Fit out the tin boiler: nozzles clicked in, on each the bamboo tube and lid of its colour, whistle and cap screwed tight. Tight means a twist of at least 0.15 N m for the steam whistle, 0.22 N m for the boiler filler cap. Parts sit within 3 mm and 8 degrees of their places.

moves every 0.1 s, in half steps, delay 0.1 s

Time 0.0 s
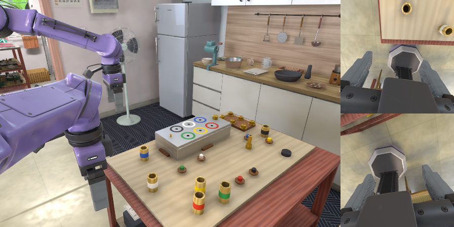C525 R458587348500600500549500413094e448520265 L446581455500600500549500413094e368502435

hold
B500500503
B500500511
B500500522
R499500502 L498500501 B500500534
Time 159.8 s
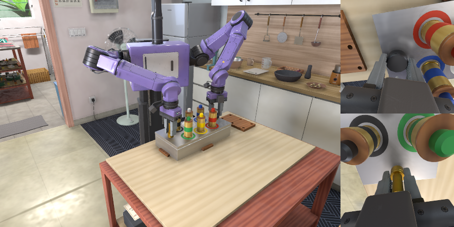C525 R499626481500600500560500420027e421543495 L558626528500600500403500477041e593513578

R502500501500652500500 L499502496500652500500e551560518
R502500501500654500500e526450518 L499502496499652502500
R502500501500654500500 L499500498499652502500
R502500501500654500500e532452521 L497500497499652502500
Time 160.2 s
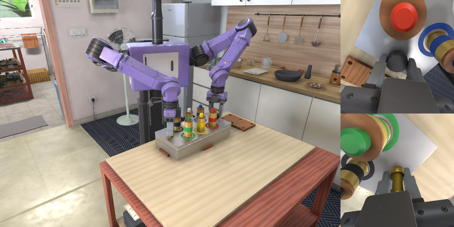C525 R499626481500600500482500402027e425536497 L558626528500600500417500555041e601522581

R502500501498654499500 L497500497499652502500
R502500501498654499500 L497500497499650502500
R502500499498652499500e542452530 L497500497499650502500
R502500499498652499500 L496500499499652502500
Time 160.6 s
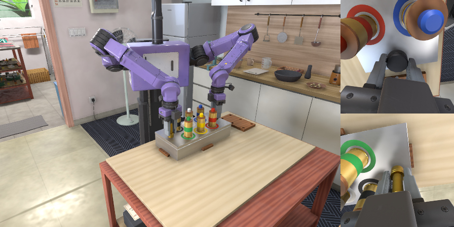C525 R499626481500600500416500446027e430528501 L558626527500600500482500598041e606529583

R502500499500652500500 L496500499500652500500
R501500498500654500500e550456539 L496500499500652500500e516536509
R501500498498654499500 L496500499500652500500
R501500498498654499500e552464543 L496500501502652501500
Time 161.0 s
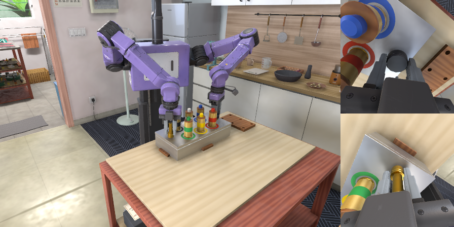C525 R499626481500600500403500524027e437521506 L558626527500600500559500581041e608535584

R500500500500654500500 L498500501502652501500
R500500500500654500500 L498500501502652501500
R500498500500654500500e558476547 L498500501500652500500
R500500500499648502500 L498498501500652500500
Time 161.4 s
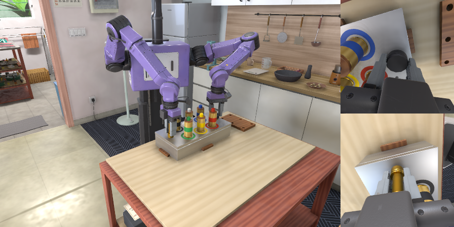C525 R499626481500600500452500588027e445515513 L558626527500600500599500513041e610540585

R500500500499622502500 L499498502500652500500e509534507
R500500500500590500500 L499498502500648500500
R500500500500554500500 L499500502500622500500
L499502502500592500500
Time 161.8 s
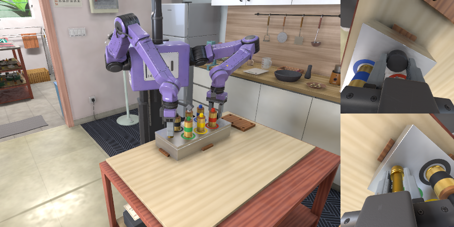C525 R499626481500600500514500599027e452513519 L558626527500600500578500438041e611544586

L502502501501554498500
hold
hold
L502502501500504500500
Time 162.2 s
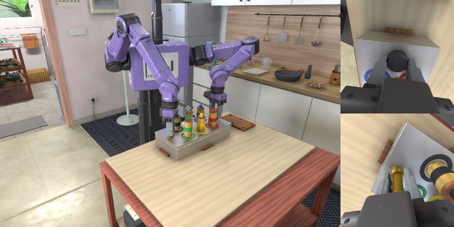C525 R499626481500600500521500598027e454512521 L558626527500600500555500417041e612545586

hold
hold
hold
R500500500500486500513 L502500501501484498513e501504498
R500500500500464500500 L502500501501464498500
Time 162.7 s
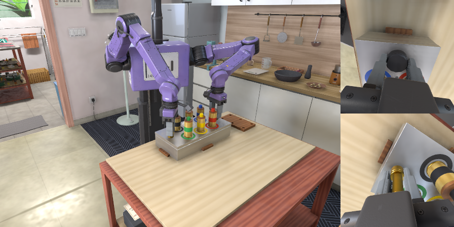C525 R499626481500600500521500598027e454512521 L558626527500600500554500416041e612546586

R500500500500426500500e470508473 L502500501500424500500
R500500500499392502500 L500500500500390500500
R500500500500368500500e450518455 L498500499500364500500
R498500499500356500500 L498500499500354500500
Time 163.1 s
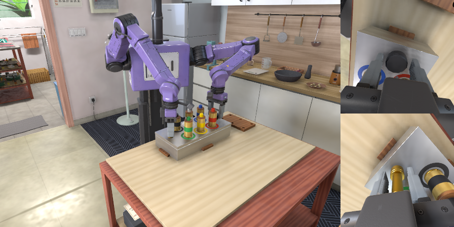C525 R499626481500600500491500600040e451513518 L558626527500600500577500437054e612545586

R500500500500350500500e443528451 L498500499500348500500
R500500500500350500500 L500500500500346500500
R500500500500348500500 L500498500500346500500e491478493
R501500498500350500500 L500500500500346500500
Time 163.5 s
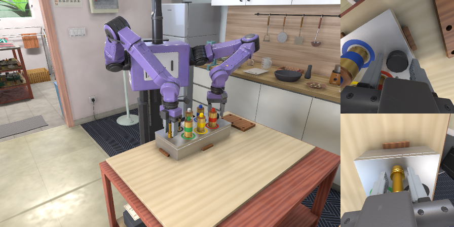C525 R499626481500600500423500564040e442517510 L558626527500600500599500510054e611542585

R499500498500348500500e447544458 L500500500500346500500
R501500498500350500500 L500500500500346500500
R498500499500348500500e450548463 L499500502500346500500e488470492
R500500500500350500500 L499500502500346500500
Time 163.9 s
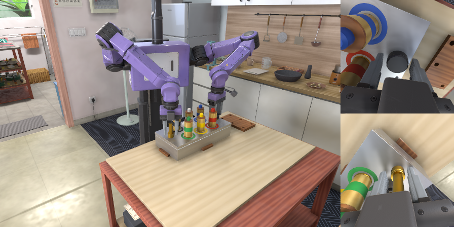C525 R499626481500600500401500488040e434523504 L558626527500600500560500580054e609538585

R500500500500348500500e458550470 L500498500500346500500e484468491
R500500500500348500500 L500498500500346500500
R500500500500348500500e463552475 L500500500502346501500e478462488
R498500499500350500500 L500500500502346501500
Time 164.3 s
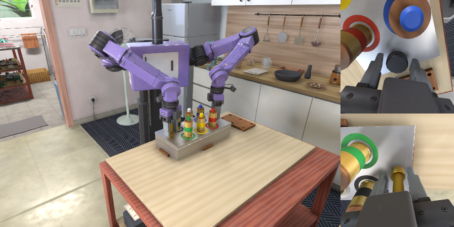C525 R499626481500600500440500420040e428531499 L558626527500600499482501598054e607532583

R498500499500350500500e470552479 L500500500500346500500e473456486
R500500500500350500500 L500500500500346500500
R500500500500348500500e475550485 L500498500500346500500e467450485
R500500500500348500500 L500500500500346500500
